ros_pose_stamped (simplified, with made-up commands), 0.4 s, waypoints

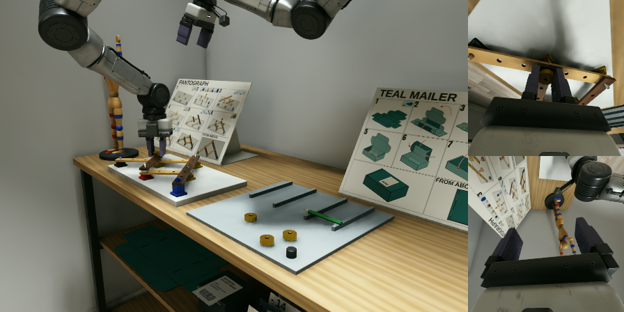R 494 237 396, 15 34 -93, -85 53 6, 94. L 402 352 66, 0 0 -100, -7 -100 0, 24. Camera -702 146 336, 97 -3 -25, -3 -100 -1
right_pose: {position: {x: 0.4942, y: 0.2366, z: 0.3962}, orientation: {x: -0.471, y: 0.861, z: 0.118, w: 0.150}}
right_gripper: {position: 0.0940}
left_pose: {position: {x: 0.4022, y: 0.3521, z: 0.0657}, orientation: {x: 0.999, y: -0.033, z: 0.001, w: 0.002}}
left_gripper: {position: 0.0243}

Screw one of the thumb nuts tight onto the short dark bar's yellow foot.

right_pose: {position: {x: 0.4937, y: 0.2369, z: 0.3962}, orientation: {x: -0.471, y: 0.861, z: 0.119, w: 0.150}}
left_pose: {position: {x: 0.4012, y: 0.3530, z: 0.0647}, orientation: {x: 0.999, y: -0.046, z: 0.001, w: -0.001}}
left_gripper: {position: 0.0353}
